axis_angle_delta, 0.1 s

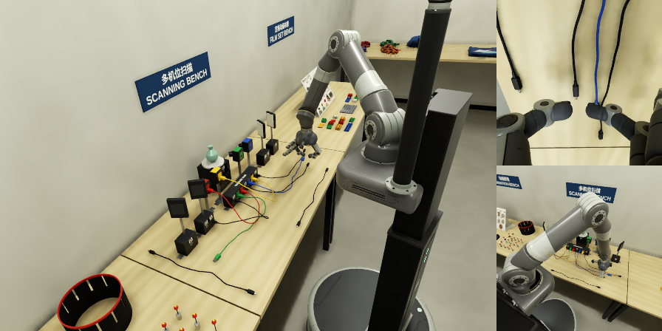R 540 -255 65, 7 -16 -98, 97 23 4, 17, tips 0 -22 158, 30 119 162, 0 19 160, -30 124 157. Base. Camera -272 1027 956, 60 -60 -52, -74 -67 -8

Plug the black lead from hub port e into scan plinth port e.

position: -0.3 0.5 -2.0; rotation: 0.00 0.00 1.00 1.5; gripper: 1.7; thumb: 0.0 0.0 0.0; index: 0.0 0.6 -0.6; middle: 0.0 0.1 0.0; ring: 0.0 0.0 0.0
base: 0.0 0.0 0.0
